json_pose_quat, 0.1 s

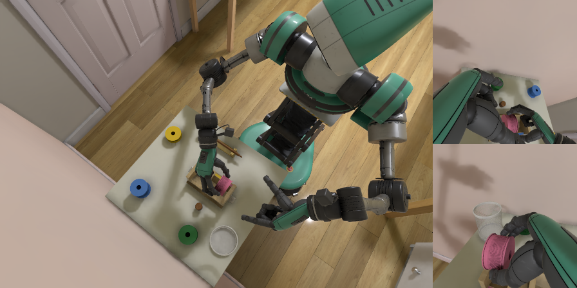R 593 -21 1031, 0 66 -75, 98 16 14, 59, tips 15 10 125, 24 84 125, 6 85 125, -10 42 56, -22 42 51. L 593 101 1216, 2 -88 -48, -94 -18 30, 72, tips 15 12 123, 16 -105 124, 6 -44 75, -10 -40 66, -22 -39 60. Camera 738 100 1885, -26 -25 -93, -68 73 -1
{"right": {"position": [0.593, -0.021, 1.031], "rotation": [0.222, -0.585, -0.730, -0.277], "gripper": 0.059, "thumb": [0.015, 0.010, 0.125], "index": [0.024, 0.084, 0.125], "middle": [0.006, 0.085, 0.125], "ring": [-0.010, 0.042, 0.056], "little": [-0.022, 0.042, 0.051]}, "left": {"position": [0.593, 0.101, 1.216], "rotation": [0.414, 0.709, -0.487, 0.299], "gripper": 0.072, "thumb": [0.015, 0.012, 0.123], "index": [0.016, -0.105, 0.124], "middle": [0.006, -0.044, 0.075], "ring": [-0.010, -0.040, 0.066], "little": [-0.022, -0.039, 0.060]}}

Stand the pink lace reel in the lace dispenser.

{"right": {"position": [0.596, -0.022, 1.023], "rotation": [0.254, -0.598, -0.700, -0.295], "gripper": 0.044, "thumb": [0.016, 0.032, 0.122], "index": [0.023, 0.075, 0.125], "middle": [0.006, 0.072, 0.123], "ring": [-0.011, 0.042, 0.056]}, "left": {"position": [0.593, 0.100, 1.216], "index": [0.016, -0.106, 0.124]}}
